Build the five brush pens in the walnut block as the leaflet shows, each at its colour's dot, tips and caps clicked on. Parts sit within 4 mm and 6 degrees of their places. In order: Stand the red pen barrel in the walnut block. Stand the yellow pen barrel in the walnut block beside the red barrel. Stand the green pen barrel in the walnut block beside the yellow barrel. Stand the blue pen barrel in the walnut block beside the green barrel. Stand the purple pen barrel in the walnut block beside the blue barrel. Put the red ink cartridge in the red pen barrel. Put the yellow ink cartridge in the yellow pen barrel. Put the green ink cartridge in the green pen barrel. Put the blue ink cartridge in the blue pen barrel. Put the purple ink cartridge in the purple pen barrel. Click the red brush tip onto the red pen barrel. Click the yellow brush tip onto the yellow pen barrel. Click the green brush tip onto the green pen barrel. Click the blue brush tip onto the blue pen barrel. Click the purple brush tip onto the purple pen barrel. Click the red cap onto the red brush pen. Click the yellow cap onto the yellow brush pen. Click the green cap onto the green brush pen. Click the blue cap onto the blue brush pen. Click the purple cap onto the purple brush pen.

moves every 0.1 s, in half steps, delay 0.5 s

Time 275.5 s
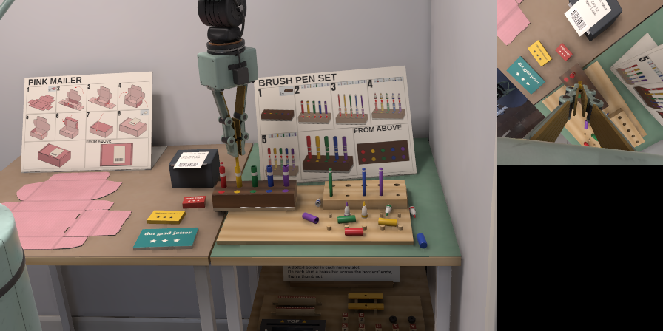C522 R476645634500600499580501560006e439462576

hold
R500500500500500500510
R500500500500500500507
hold
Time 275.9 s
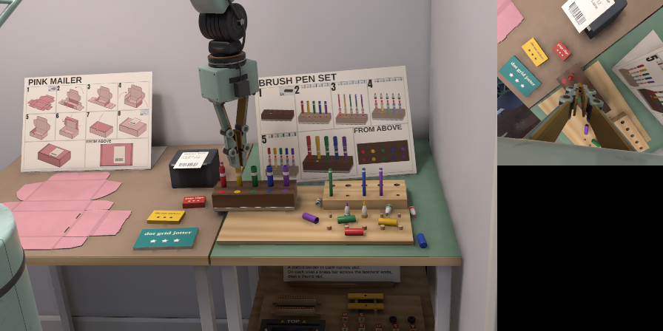C522 R476651634500600500580500560006e441467579

hold
hold
hold
hold
hold
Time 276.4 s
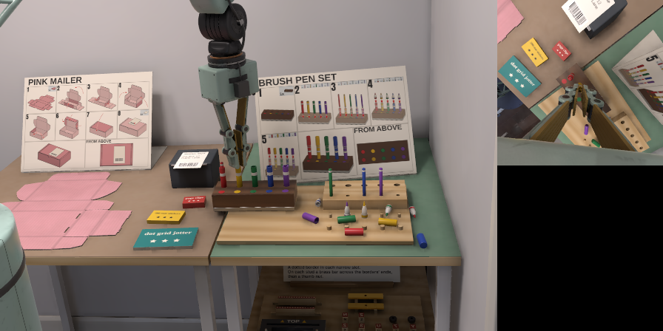C522 R476651634500600500580500560013e441467579

R500488500
R506474499500502500504
R525458495500504500500
R550454490499508502500
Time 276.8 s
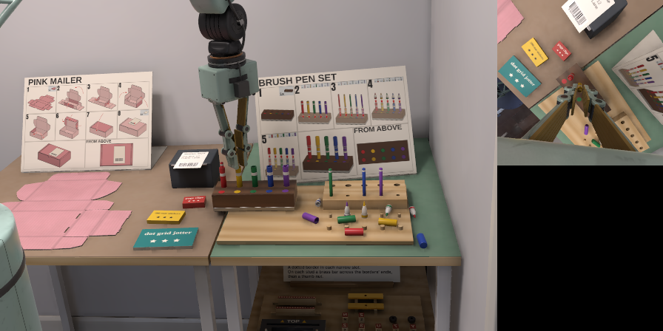C522 R476651634500600500580500560013e441467579

R586464481499512502500
R614482475500516500500
R631496471500518500500
R638500469500518500500
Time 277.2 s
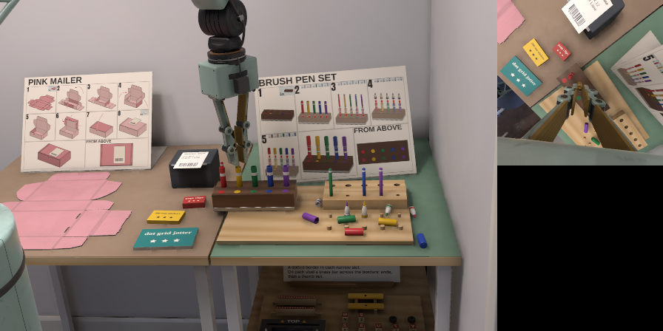C522 R477647634501600500580499560017e440465578

R638502469498516499500
R632508469500516497500
R611518475501516496500
R588528479501512496500
